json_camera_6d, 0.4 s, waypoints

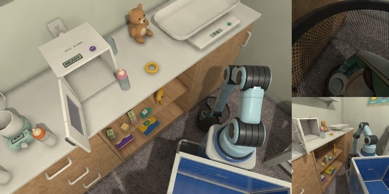R 518 154 1711, -41 45 80, 73 -37 58, 49, tips 18 22 147, 25 89 149, 4 89 149, -15 84 145, -32 86 130. Camera 1720, -7 -49 -87
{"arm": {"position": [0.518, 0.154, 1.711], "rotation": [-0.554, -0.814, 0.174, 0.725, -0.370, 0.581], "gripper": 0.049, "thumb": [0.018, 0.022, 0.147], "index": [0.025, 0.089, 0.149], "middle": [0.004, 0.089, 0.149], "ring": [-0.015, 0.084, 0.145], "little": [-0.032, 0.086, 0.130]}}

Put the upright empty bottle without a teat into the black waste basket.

{"arm": {"position": [0.520, 0.169, 1.738], "rotation": [-0.553, -0.815, 0.174, 0.729, -0.372, 0.574], "gripper": 0.034, "thumb": [0.019, 0.031, 0.146], "index": [0.025, 0.082, 0.148], "middle": [0.005, 0.085, 0.148], "ring": [-0.015, 0.084, 0.145], "little": [-0.032, 0.086, 0.130]}}
